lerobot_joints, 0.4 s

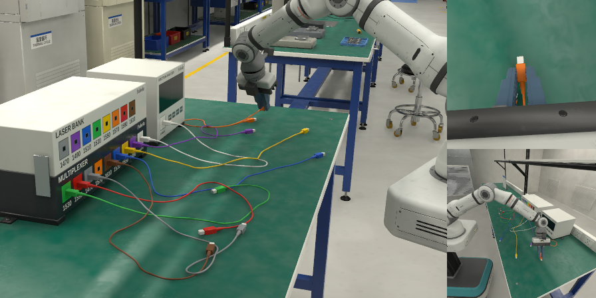R joints 7 55 67 -36 56 98, 748 -195 47, 4 -50 -86, -100 -9 0, 11. Torso joints 421. Base. Camera -304 1319 521, 59 -74 -32, -78 -63 3
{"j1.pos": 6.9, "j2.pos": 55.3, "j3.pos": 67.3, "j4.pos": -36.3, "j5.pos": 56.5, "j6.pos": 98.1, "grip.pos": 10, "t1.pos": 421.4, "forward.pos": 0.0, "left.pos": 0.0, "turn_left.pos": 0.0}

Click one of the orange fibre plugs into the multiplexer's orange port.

{"j1.pos": -0.4, "j2.pos": 43.5, "j3.pos": 83.6, "j4.pos": -38.6, "j5.pos": 47.8, "j6.pos": 92.7, "grip.pos": 0, "t1.pos": 421.3, "forward.pos": 0.0, "left.pos": 0.0, "turn_left.pos": 0.0}
